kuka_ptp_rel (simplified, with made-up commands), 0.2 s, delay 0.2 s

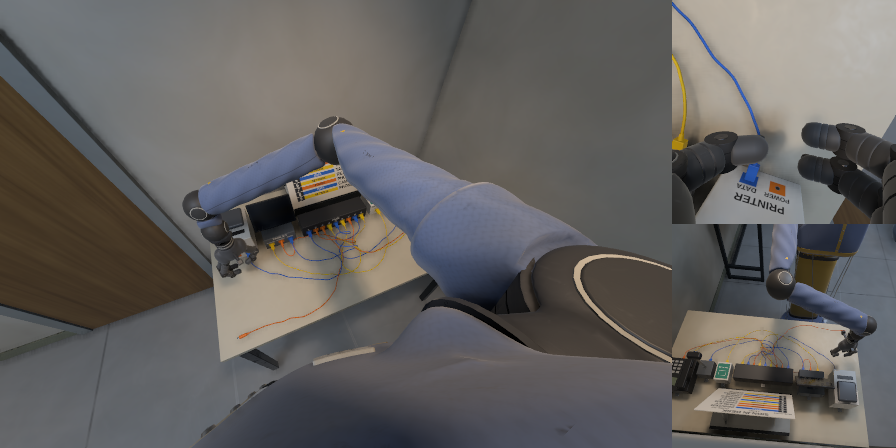R joints 78 4 -107 87 -72 -13 66, 666 158 102, 2 -2 -100, -30 95 -2, 26, tips 0 -25 159, 15 24 160, -15 23 160. Torso joints 929. Base. Camera 128 -31 937, 56 -23 -79, -38 -92 0

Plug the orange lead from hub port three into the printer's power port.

PTP_REL {A1 0.68, A2 -0.58, A3 -1.25, A4 3.00, A5 0.77, A6 -0.56, A7 -4.50}
GRIP(25.7)
